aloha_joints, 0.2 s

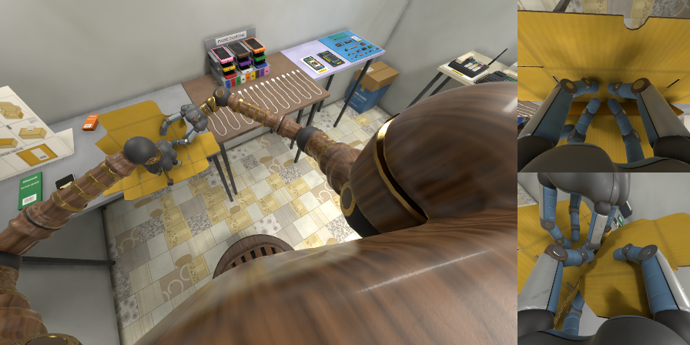R joints 34 50 -71 82 109 -62 14, 722 88 910, -6 94 -34, 98 11 14, 58, tips 0 -38 178, 39 -2 179, 0 40 179, -36 1 178. L joints 51 65 -99 126 34 -90 31, 657 150 849, 52 2 -86, -64 67 -37, 27, tips 0 23 178, 25 -1 179, 0 -24 179, -25 0 179. Torso joints 271. Base. Head -26 61. Camera 91 -30 1497, 44 -22 -87, -44 -90 0
[0.897, 1.135, -1.725, 2.193, 0.598, -1.570, 0.533, 0.14, 0.000, 0.023, 0.178, 0.025, -0.001, 0.179, 0.000, -0.024, 0.179, -0.025, 0.000, 0.179, 0.595, 0.873, -1.245, 1.436, 1.899, -1.083, 0.240, 0.30, 0.000, -0.038, 0.178, 0.039, -0.002, 0.179, 0.000, 0.040, 0.179, -0.036, 0.001, 0.178, 0.271, 0.000, 0.000, 0.000, -0.460, 1.062]

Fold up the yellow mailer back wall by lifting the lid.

[0.898, 1.126, -1.744, 2.176, 0.579, -1.552, 0.532, 0.21, 0.000, 0.036, 0.184, 0.042, 0.008, 0.185, 0.000, -0.025, 0.179, -0.025, 0.000, 0.179, 0.592, 0.867, -1.246, 1.428, 1.902, -1.080, 0.250, 0.31, 0.000, -0.041, 0.179, 0.039, 0.001, 0.179, 0.000, 0.039, 0.178, -0.051, -0.007, 0.181, 0.269, 0.000, 0.000, 0.000, -0.460, 1.062]
